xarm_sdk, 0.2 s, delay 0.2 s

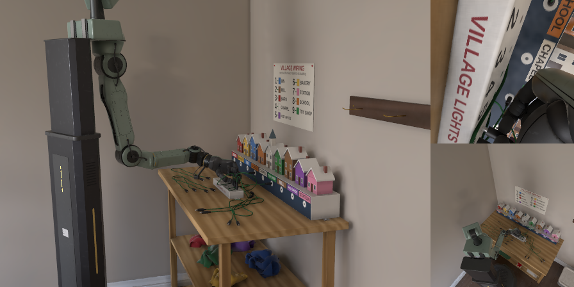R 512 -326 62, -34 -88 -33, 94 -34 -5, 0, tips 22 42 129, 25 65 131, 8 54 76, -13 52 67. Base. Camera -1096 -1793 613, 70 69 -17, 70 -71 -2
arm.set_servo_cartesian([512.4, -325.6, 62.4, -171.1, 70.2, 78.2])
arm.set_gripper_position(0)
arm.move_thumb(22.5, 42.1, 129.4)
arm.move_index(24.7, 65.4, 131.4)
arm.move_middle(8.0, 54.2, 75.6)
arm.move_ring(-13.4, 52.3, 67.4)
base.move(0.0, 0.0, 0.0)

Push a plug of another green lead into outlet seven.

arm.set_servo_cartesian([512.1, -324.2, 59.1, -170.8, 70.1, 78.5])
arm.set_gripper_position(2)
arm.move_thumb(25.6, 62.2, 118.3)
arm.move_index(29.1, 45.4, 117.4)
arm.move_middle(8.0, 54.2, 75.7)
